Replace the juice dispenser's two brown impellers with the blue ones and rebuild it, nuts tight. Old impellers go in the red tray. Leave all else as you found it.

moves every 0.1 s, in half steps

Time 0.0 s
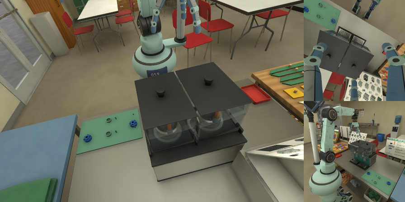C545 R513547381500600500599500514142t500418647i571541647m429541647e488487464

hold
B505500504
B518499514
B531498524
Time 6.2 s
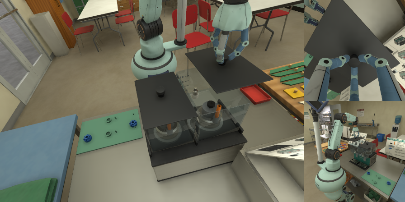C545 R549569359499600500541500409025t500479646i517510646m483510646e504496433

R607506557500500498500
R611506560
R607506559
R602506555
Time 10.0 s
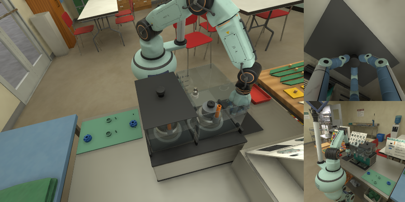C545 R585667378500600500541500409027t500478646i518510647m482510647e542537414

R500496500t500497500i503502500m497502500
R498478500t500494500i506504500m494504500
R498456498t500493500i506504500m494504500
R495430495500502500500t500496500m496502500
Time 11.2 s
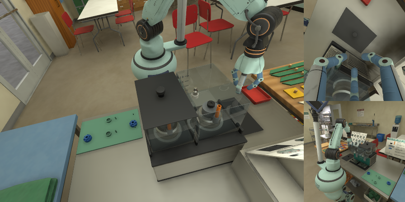C545 R576611369501600499534499406042t500471646i525515647m475515647e523509425

R474386472500504500500
R469390467502506502500
R464394462502506502500
R459418455500506502500
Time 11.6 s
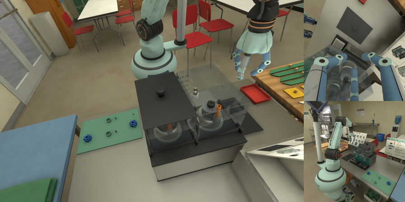C545 R569588361501600500530500405042t500471646i525515647m475515647e516504427

R451438446500506500500
R441470436500506500500
R430492424500506502500
R423502417500504502500
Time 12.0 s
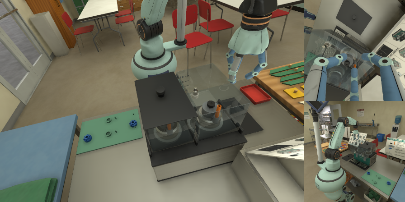C545 R555582347500600501526500403042t500471646i525515647m475515647e512506422

R420506416498504500500
R428514424498506500500
R443526440
R469536465500504500500
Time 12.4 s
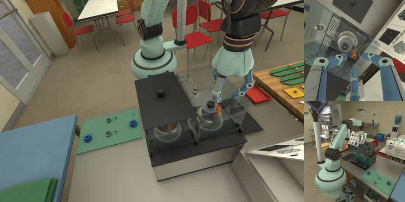C545 R541586332501600501523500403042t500471646i525515647m475515647e508512413

R489538486
R498524498
R500508500498500502500
hold
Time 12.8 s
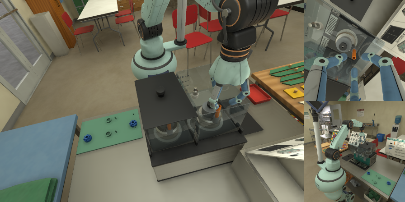C545 R540590331500600500522500402042t500471646i525515647m475515647e508514411

hold
R498516500t500504500i496498500m504497500
R498532500
R498536500t500504500i496497500m504498500
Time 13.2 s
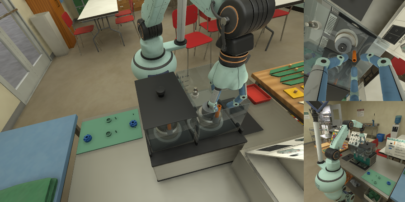C545 R540595331500600500522500402035t500474646i522513647m478512647e508514410

R500528500t500504500i496497500m505498500
R500516500t500504500i496497500m504498500
Rt500502500i499500500m501499500
Rt500504499i494497498m505497498
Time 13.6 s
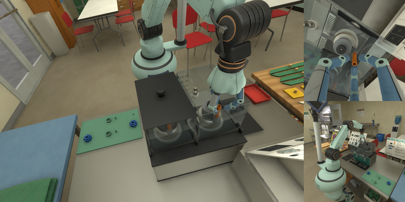C545 R540598331500600500522500402027t500478646i519511647m482511647e508515410

Rt500502500i499500500m501499500
Rt500503499i494497498m506497498
Rt500503501i497498501m503498501
Rt500503501
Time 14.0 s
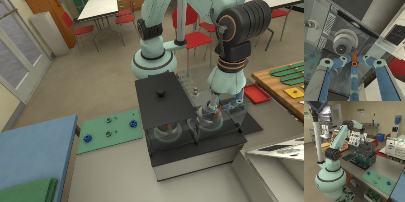C545 R540598331500600500522500402017t500482646i514508646m486508646e508515410

Rt500503501i498499501m502499501
Rt500505500i496498500m504498500
Rt500505500i495497500m505497500
Rt500505500m505497500
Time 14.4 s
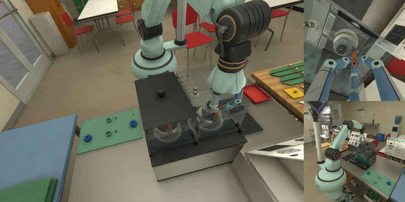C545 R540598331500600500522500402010t500487647i511506647m489506647e508515410

Rt500501499i498499499m502499499
Rt500504497i494496496m506497496
Rt500508495i490494493m510494493
R500498500t500508496
R500478500i491495495m509495495
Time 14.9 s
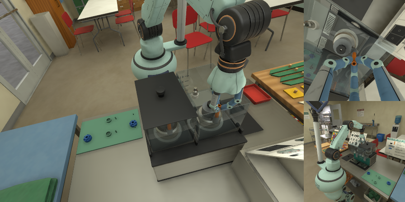C545 R540598331500600500522500402008t500487646i510506646m490505646e508515410

R500454500
R498434500
R491420504500498500500
R473408507
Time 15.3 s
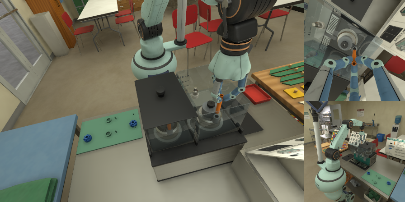C545 R539584331500600500522500403008t500487646i510506646m490505646e507512412

R454398513500496500500
R429408522500496500500
R408428528500496500500
R396448530502496500500
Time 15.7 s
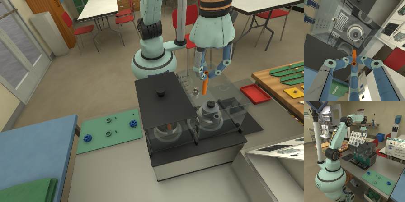C545 R524565335501600499525499403008t500487646i510506646m490505646e499504420

R390460532502496502500
R388468530500496502500i492494495
R386476532500496502500
R382490533
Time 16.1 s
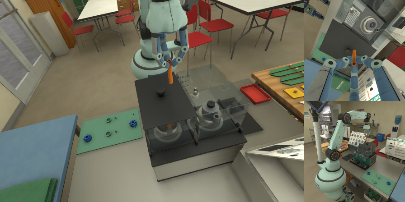C545 R499557342501600499528499404008t500487646i510506646m490505646e490496430

R384506533502496502500
R384522533
R388538530500496502500
R399558528500496502500
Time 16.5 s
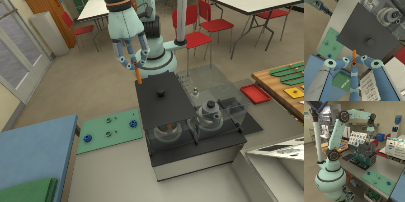C545 R474561350501600500531499405008t500487646i510506646m490505646e483492436

R411574525500496502500
R419588522500496502500
R424596519500496502500
R430600518500496502500
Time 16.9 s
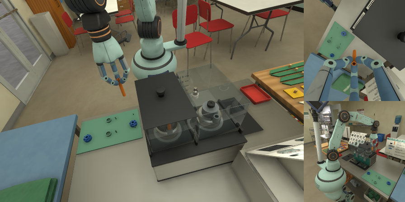C545 R455580355501600500534500406008t500487646i510506646m490505646e479493435

R434602517500496502500
R436602517498496500500
R438606516498496500500
R440604516500496502500
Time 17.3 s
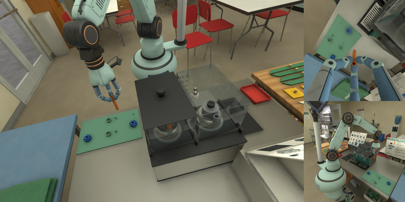C545 R441603359501600500537499407008t500487646i510506646m490505646e472497428

R440606518500496502500
R442606515i492493495
R444608515498496500500
R452606513
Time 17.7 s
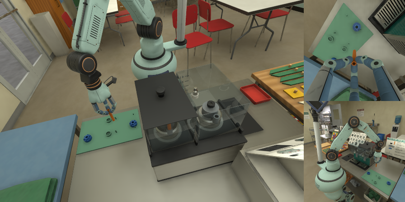C545 R430623362501600500539500408008t500487646i510505646m490505646e462506419

R459598510500496502500
R475580507
R490554502
R498528500
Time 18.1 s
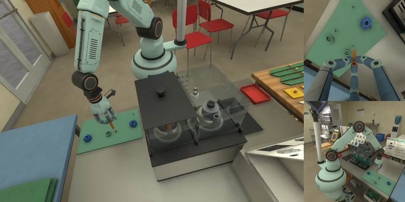C545 R422644364501600500541500409008t500487646i510505646m490505646e455515411

hold
hold
hold
R500510508
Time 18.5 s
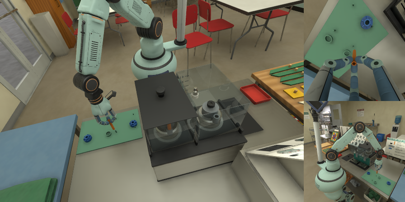C545 R422645364500600500541500409008t500487646i510505646m490505646e455516411

R501520514
R500522510
R498516502
R500508500
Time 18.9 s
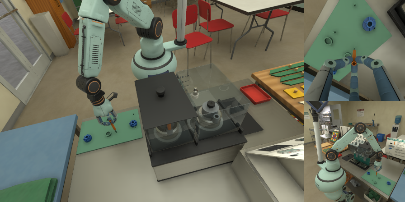C545 R422649366500600500541500409008t500487646i510505646m490505646e454517410

hold
Ri492495495m508496495
R500500500
hold
